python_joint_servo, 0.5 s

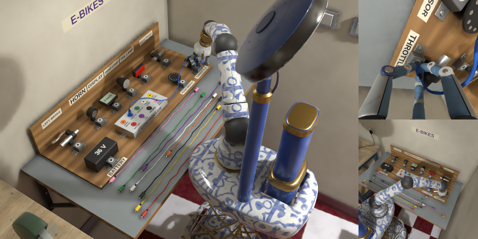R joints 49 47 -1 71 16 51 -58, 501 -446 60, 29 -3 -96, 96 0 29, 8, tips 0 -13 145, 10 8 145, -8 7 145. Torso joints 505. Base. Camera -337 1016 1387, 38 -58 -72, -84 -54 -1
arm.servo_j([0.860, 0.817, -0.020, 1.241, 0.279, 0.890, -1.019])
arm.gripper.move(0.008)
arm.move_thumb(0.000, -0.013, 0.145)
arm.move_index(0.010, 0.008, 0.145)
arm.move_middle(-0.008, 0.007, 0.145)
torso.move(0.505)
base.move(0.000, 0.000, 0.000)

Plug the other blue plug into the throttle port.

arm.servo_j([0.860, 0.847, -0.016, 1.240, 0.281, 0.863, -1.024])
arm.gripper.move(0.013)
arm.move_thumb(0.000, 0.005, 0.134)
arm.move_index(-0.018, -0.008, 0.123)
arm.move_middle(0.018, -0.007, 0.125)
